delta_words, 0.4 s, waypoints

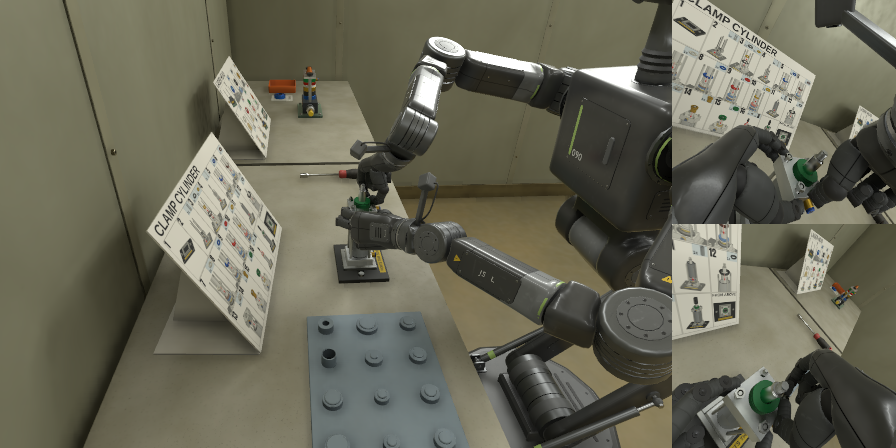R 87 465 844, 0 100 0, -43 0 90, 0, tips 17 38 105, 19 57 107, 6 43 68, -10 40 60, -21 40 54. L 69 468 796, -8 34 94, 100 0 8, 52, tips 15 -14 124, 23 -80 125, 6 -80 126, -10 -43 56, -22 -42 51. Base. Camera 614, 1 53 85, 100 -2 0

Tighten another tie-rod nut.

R left 2 down 1 away 2 ccw 24 open 1t500497500i499502500m500500502r500500502l500500502 L right 0 tipaway 0 close 15t503463490i498520496m501518495r499500501l501501501 B500500500
